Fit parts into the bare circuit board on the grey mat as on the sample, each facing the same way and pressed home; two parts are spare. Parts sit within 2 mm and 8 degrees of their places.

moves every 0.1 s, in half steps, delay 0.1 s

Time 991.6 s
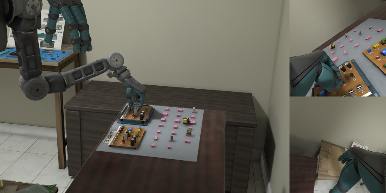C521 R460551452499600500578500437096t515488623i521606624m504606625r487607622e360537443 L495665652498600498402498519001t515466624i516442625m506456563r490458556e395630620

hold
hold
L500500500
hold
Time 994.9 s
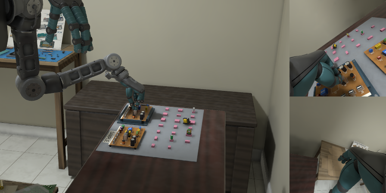C521 R460551452500600500578500437096t515488623i521606624m504606625r487607622e360537443 L495664652501600501401501515000t515458624i517448626m506456568r490459560e391630618

Lm500499497r500499498
L486538490
L495514492i499514494r500499498
L501492494
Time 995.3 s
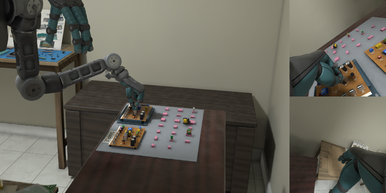C521 R460551452500600500578500437096t515488623i521606624m504606625r487607622e360537443 L495664653501600501401501515000t517458624i520449626m506456564r490458557e391630618

L503488498m500499499
L503490501
Lt501487495
L500498500
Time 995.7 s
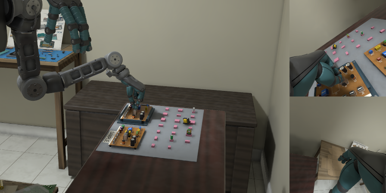C521 R460550452499600500578500437096t515488623i521606624m504606625r487607622e360537443 L495663652499600501401499515000t515458624i518449626m506455563r490457556e393630620

L504498499500498500500
L519492497499490498500
L541488490495478496500
L576490481491458494500t501491497i500511496m500500499r500499499
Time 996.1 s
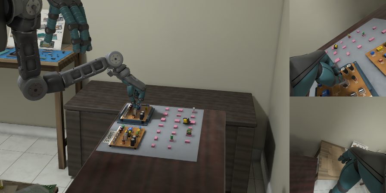C521 R460551452499600500578500437096t515488623i521606624m504606625r487607622e360537443 L497662652500600500401500512000t515458624i518449626m506455563r490457556e394630619

L605496474489440490500t501497498i500505498
L622498468488428486500t500502499i499500500m500501502r500501501e596488406
L627504464490424485500t500511500i499489501m500502507r500503506e603476394
L626512465493426483500t500515500i498479501m500500508r500503510e603462401
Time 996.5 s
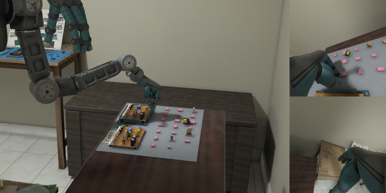C521 R460551452499600500578500437096t515488623i521606624m504606625r487607622e360537443 L517661647508599494404506471000t515461624i518450625m506455562r490456555e410629606

L618520468498432482500t500514500i498482500m500501509r500502508
L588522473500450486500m500500506r500501505
L556520480502468492500m500500502
L525514491501484497500m500500502r500500501
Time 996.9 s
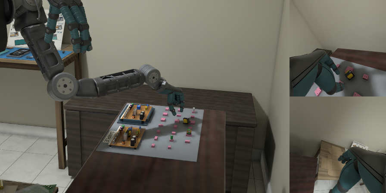C521 R460550452500600500578500437096t515488623i521606624m504606625r487607622e360537443 L542664640522597497429514431016t514475624i516431626m506456573r490460565e430620588

L508504497501494497500
hold
L498502501500500500500t500499501
L502504499
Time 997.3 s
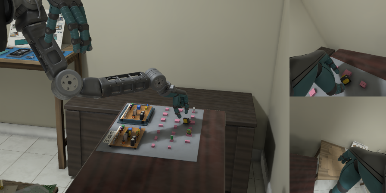C521 R460551452499600500578500437096t515488623i521606624m504606625r487607622e360537443 L545665639524597499435516426018t515476624i515430626m506456575r490460566e434618586

L513510498t500499500
L523518499
L519522500
L509522499t501495500i500506500
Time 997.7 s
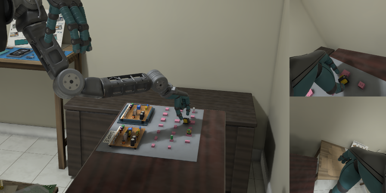C521 R460551452499600500578500437096t515488623i521606624m504606625r487607622e360537443 L548668639524597499435516426017t515475624i515430626m506456575r490460566e436617588

L503518501
L501510502t500496500i500506500
Lt500496500i500506500
L500502500t500501500i501506500
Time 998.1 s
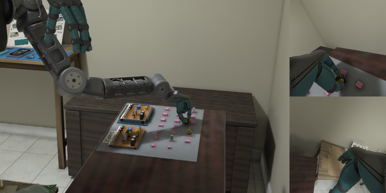C521 R460551452499600500578500437096t515488623i521606624m504606625r487607622e360537443 L549671639524597499435516426010t515471624i515435626m506456575r490460566e437617589

Lt500499499i500503499
Lt500494498i501506497m500500498r500500499
L499500498t501489498i501509497m500500497r500500497
L499488498t501490498
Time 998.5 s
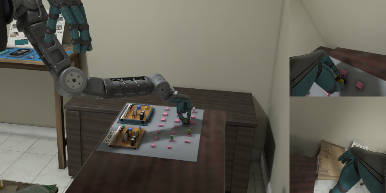C521 R460551452499600500578500437096t515488623i521606624m504606625r487607622e360537443 L549671639524597499435516426009t515472624i515438626m506456574r490460566e437617589

L500476500m500500497r500500497
L493466504499490503500m500500497r500500497
L481462508499478503500m500500497
L466468513501458504500m500500497r500500497
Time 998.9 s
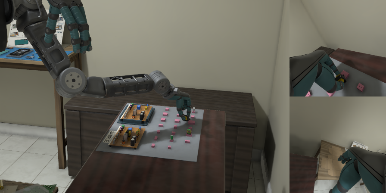C521 R460551452499600500578500437096t515488623i521606624m504606625r487607622e360537443 L549667639523597500437515424008t515471624i515438626m507456570r490460562e437616588

L452480517500442507500
L445490522500434507500m500500497r500499497
L442496524498428508500
L440500525498426508500m500500497r500499498
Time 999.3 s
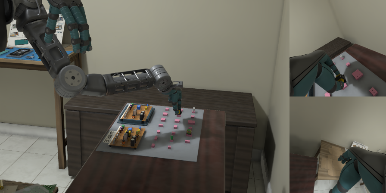C521 R460551452499600500578500437096t515488623i521606624m504606625r487607622e360537443 L539662643519598507469513406008t515470624i515438626m507456567r490460559e438613580

L441500527497428507500
L441500527496428508500m500500497r500499499
L441500527496428508500
L444500527494426506500
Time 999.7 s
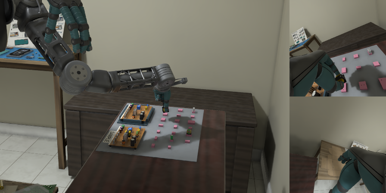C521 R460551452499600500578500437096t515488623i521606624m504606625r487607622e360537443 L524662649507599512528510405008t515470624i515438626m507456564r490458557e446607580

L441500527493426504500
L439500528493428504500
L439500528493428504500
L439500528492428503500
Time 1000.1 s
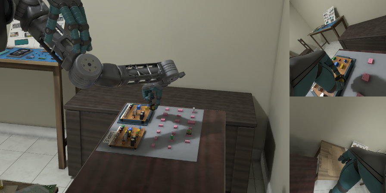C521 R460551452499600500578500437096t515488623i521606624m504606625r487607622e360537443 L513662654500599510569508428008t515470624i515438626m507456563r490458556e452604585

L444500527491430501500
L450508523494440502500
L462514518496454501500
L477518508496474501500
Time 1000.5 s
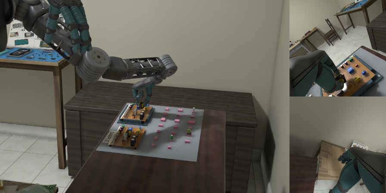C521 R460551452499600500578500437096t515488623i521606624m504606625r487607622e360537443 L500662660495600504595506470008t515470624i515438626m507456563r490458556e457600593

L491518504498490501500
hold
L500504500500500500500
L501500502
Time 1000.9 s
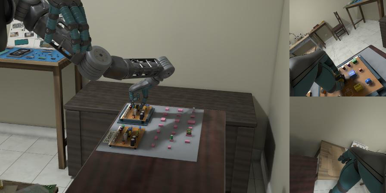C521 R460551452499600500578500437096t515488623i521606624m504606625r487607622e360537443 L497666661494600502598506482008t515470624i515438626m507456563r490458556e458600597

hold
hold
hold
L497502502497502495500
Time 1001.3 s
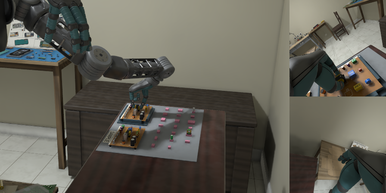C521 R460551452499600500578500437096t515488623i521606624m504606625r487607622e360537443 L497666661495600502598506482008t515470624i515438626m507456563r490458556e458600597

L495506503495504492500
L497508502
L500506500497502499500
L500504500
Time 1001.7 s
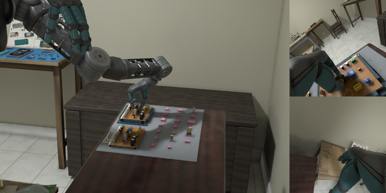C521 R460551452499600500578500437096t515488623i521606624m504606625r487607622e360537443 L497667661498600499598502480008t515470624i515438626m507456563r490458556e457601596

L500506500
hold
hold
L499500498e503494493
L499494498
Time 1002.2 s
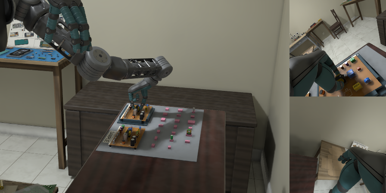C521 R460551452499600500578500437096t515488623i521606624m504606625r487607622e360537443 L497667662498600499598502480008t515470624i515438626m507456563r490458556e457601596

L499496498502502499500
hold
L501504497
L502506499501502502500
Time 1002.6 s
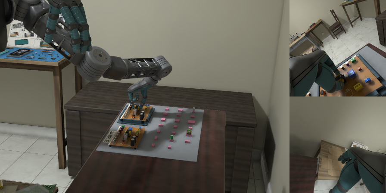C521 R460551452499600500578500437096t515488623i521606624m504606625r487607622e360537443 L497667661499600499598501479008t515470624i515438626m507456563r490458556e457600595

hold
L500502500500500500500
hold
hold
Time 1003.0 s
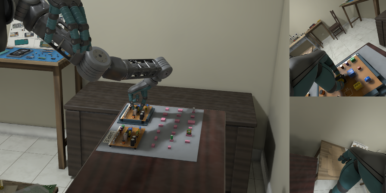C521 R460551452499600500578500437096t515488623i521606624m504606625r487607622e360537443 L497667661498600500598502478008t515470624i515438626m507456563r490458556e457601595

L500502500t501487496i503515495m500499501
L500506500t503469487i506531485m500500502r500500501
L497512499t507453472i511546468
L497516495t508448464i512550460
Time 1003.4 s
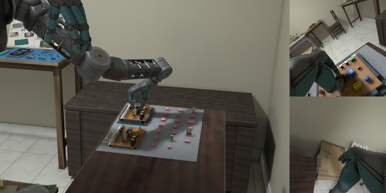C521 R460551452499600500578500437096t515488623i521606624m504606625r487607622e360537443 L497668661498600500598502478007t515469624i516439625m507456564r490458557e457601595

L495526492t509448464i513551460m500499499r500499499
L488532489t508451467
L483532489
Lt508454468i513555462
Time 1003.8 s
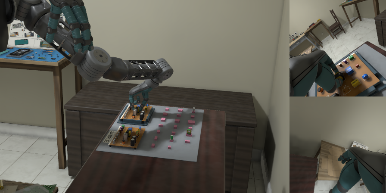C521 R461550452500600500578500437096t515488623i521606624m504606625r487607622e360537443 L498669661499600501598501478004t515463622i515434624m507455564r490457556e457601595

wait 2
L484520494t504474488i506533488
L486512497t500501500i500501500
L487508499t500502500i500498500
L493506500i500496500
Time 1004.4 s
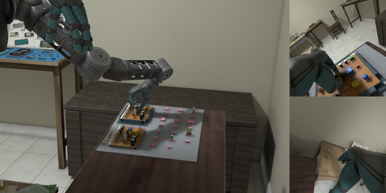C521 R460551452500600500578500437096t515488623i521606624m504606625r487607622e360537443 L497669661498600500598502478006t515467623i515436624m507455563r490457556e457601595

L496502501
Li500501500
Lt500496499i500504500
Lt500495499
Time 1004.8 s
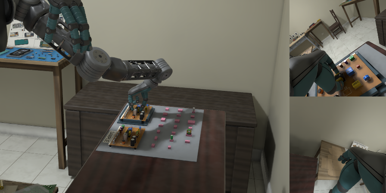C521 R460550452499600500578500437096t515488623i521606624m504606625r487607622e360537443 L497669661498600500598501478011t515470623i515433624m507455563r490457556e457601596

Lt500495498i500501500
L500498500
L503498501
L503498501t500495498
Lt500495498i500502500
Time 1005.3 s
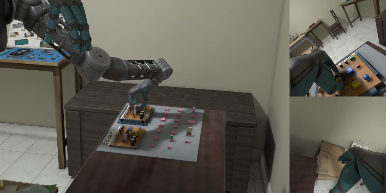C521 R460550452499600500578500437096t515488623i521606624m504606625r487607622e360537443 L497669661498600500598502478009t515468622i515434624m507455563r490457556e457601596

L500498500t500494497i500502499
Li500503499
Lt501494497
Lt501494497i500504499
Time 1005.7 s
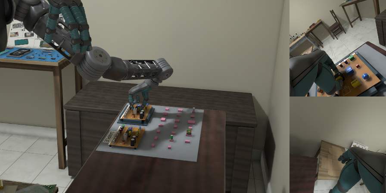C521 R460551452499600500578500437096t515488623i521606624m504606625r487607622e360537443 L497669661498600500598502478008t515467621i515433624m507455563r490457556e457601596

Lt501493497
L500502500
L500506500t501493498i500505499
L500506500t501493498
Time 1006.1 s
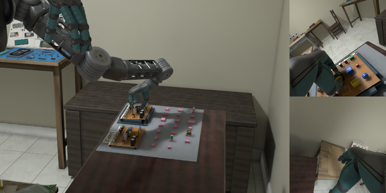C521 R460551452499600500578500437096t515488623i521606624m504606625r487607622e360537443 L498669661498600500598502478007t515466620i515433624m507455563r490457556e457601596

L500504500t501498500i500502500m500500501r500500501
Lt501504501i500500501m500501505r500502505
L500500500t501506503i501498501m500502507r500501505
Lt500508503i500498500m499501507r500501505
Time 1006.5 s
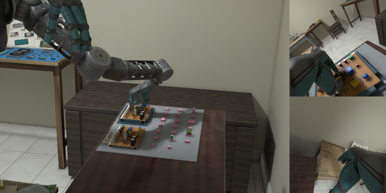C521 R460551452499600500578500437096t515488623i521606624m504606625r487607622e360537443 L498670661498600500598502478008t516467621i515433625m507455565r490457558e457601597

L502500499t499508503i500497500m499500505r500501505
Li500497501
Lm500500502r500501503
L500500500t500503500i500499500m500500502
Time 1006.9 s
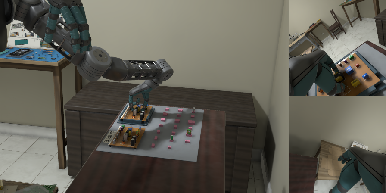C521 R460551452499600500578500437096t515488623i521606624m504606625r487607622e360537443 L498670661498600500598502478018t515476624i515429625m506457572r490459564e458601596

L498494501t500502500
L498488501t500501500
L498480501
L499472498t500497500i500503500
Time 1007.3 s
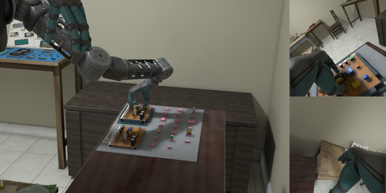C521 R460551452499600500578500437096t515488623i521606624m504606625r487607622e360537443 L497667661498600500598502478021t515479624i515428625m506457574r490460566e458600595

L510472489500508500500t500495500i500504500
L522476476500520500500i500504500
L544484454500540500500t500496500i500504500
L564492434500558500500t500496500i500504500
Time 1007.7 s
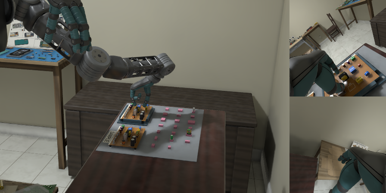C521 R460551452499600500578500437096t515488623i521606624m504606625r487607622e360537443 L501662658498600500595502468015t515474624i516432625m506457574r490460566e457600592

L576498419502570499500i500504500e485498448
L581500416501574497500t500501500i499500500
L583500415499576498500t500496499i500505499m500500499r500500499
L583500415499576498500t499500500i500501500m500500501r500500501
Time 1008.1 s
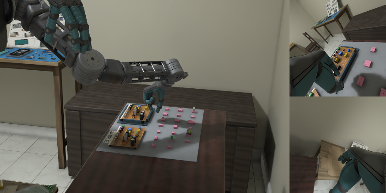C521 R460550452499600500578500437096t515488623i521606624m504606625r487607622e360537443 L518662640498600500566501425011t515472624i515435625m506457574r490460566e454600582

L583500415501576497500t500495499i500505499m500500499r500500499
L583500415501576497500t501493498i501507498m500500497r500500497
L581502416499574498500t500501500i499500500m500500501r500500501e497492481
L577504421499568498500t500499500i500502500m500500501r500500501
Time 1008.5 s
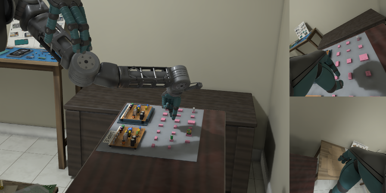C521 R460551452499600500578500437096t515488623i521606624m504606625r487607622e360537443 L535662621499600501514501401002t516466623i516441624m506457572r490460564e451600576

L560508439499554498500t499503502i499496502m500500502r500500502
L539512460499536498500t500499500i500501500
L520510482499518498500t500501501i500497501
Lt500501500
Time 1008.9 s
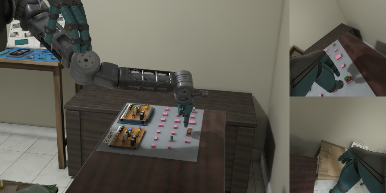C521 R460551452499600500578500437096t515488623i521606624m504606625r487607622e360537443 L547664609499600501478501402005t515468624i516439625m506457574r490460566e452598575

hold
L499500503500500500500
hold
hold
L507510503
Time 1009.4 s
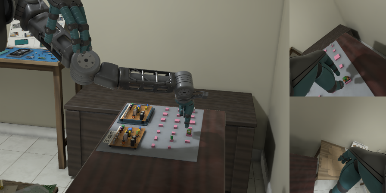C521 R460551452499600500578500437096t515488623i521606624m504606625r487607622e360537443 L547664609499600501477501403007t515469624i516437626m506457574r490460566e452598575

L514522507
L514524507
L507522503t500497500i500505499
L502518499t500496500i500506499
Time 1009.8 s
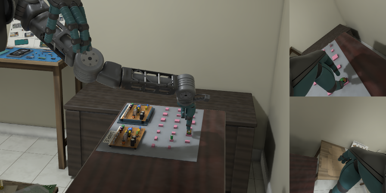C521 R460551452499600500578500437096t515488623i521606624m504606625r487607622e360537443 L549667611499600501478501403007t515469624i516437626m506457574r490460566e455597579

L500514500t500496500i500506500
L500506500t500496500i500504500
Lt500496500i501504500
Lt500501500i501504500
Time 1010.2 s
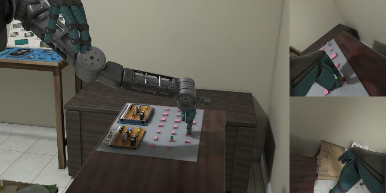C521 R460551452499600500578500437096t515488623i521606624m504606625r487607622e360537443 L550670611499600501478501403000t515465624i516443626m506457574r490460566e456597581

Lt501497499i501505499
Lt501493497i501509496m500500497r500500497
Lt501491497
Lt500490497i501508497m500500497r500500497
